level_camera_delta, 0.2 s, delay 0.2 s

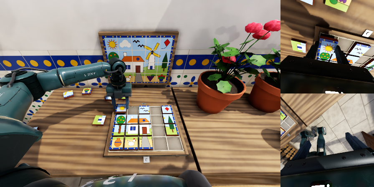R 367 214 64, 0 100 0, 93 0 -37, 110. L -97 447 409, 0 99 -16, 100 1 2, 51. Base. Head 22 41. Camera 1295, 0 66 75, 100 0 0

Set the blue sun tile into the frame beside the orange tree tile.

R500500500 L500515499500500500492 B500500500
